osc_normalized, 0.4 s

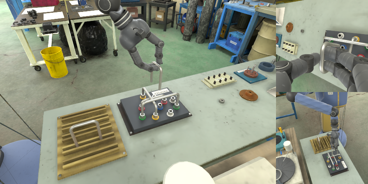R 934 -168 252, 58 -11 -81, -80 -27 -53, 4, tips 0 -14 175, 15 13 177, -15 13 177. Camera 759 -699 562, 15 76 -63, 98 -20 -1

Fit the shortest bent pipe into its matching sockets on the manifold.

[0.091, 0.071, -0.401, -0.005, -0.007, -0.192, 1.00, 0.000, 0.000, 0.000, 0.000, 0.000, 0.000, 0.000, 0.000, 0.000]
